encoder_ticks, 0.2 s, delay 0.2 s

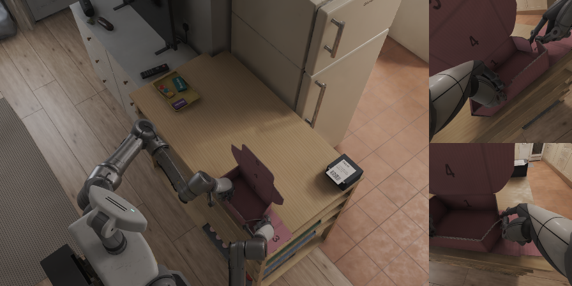R joints 14 28 -29 124 25 -74 73, 564 -113 847, 0 62 -78, 97 -18 -14, 0, tips 27 86 101, 31 119 131, 6 43 71, -11 40 64. L joints 60 45 -80 129 29 -83 89, 541 57 878, -4 0 -100, -98 19 4, 0, tips 17 -43 133, 26 -57 135, 7 -54 134, -11 -47 60. Torso joints 712. Base. Camera 29 -564 2549, 33 44 -84, 78 -63 -2
2204,2369,1720,3463,2329,1208,2879,0,27,86,101,31,119,131,6,43,71,-11,40,64,2728,2559,1137,3514,2381,1102,3058,0,17,-43,133,26,-57,135,7,-54,134,-11,-47,60,712,0,0,2048

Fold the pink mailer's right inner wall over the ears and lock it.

2264,2283,1661,3416,2238,1156,2930,0,28,86,102,31,118,131,6,43,71,-11,40,64,2721,2555,1130,3505,2376,1110,3054,0,23,-85,109,20,-37,125,4,-36,123,-11,-47,60,712,0,0,2048
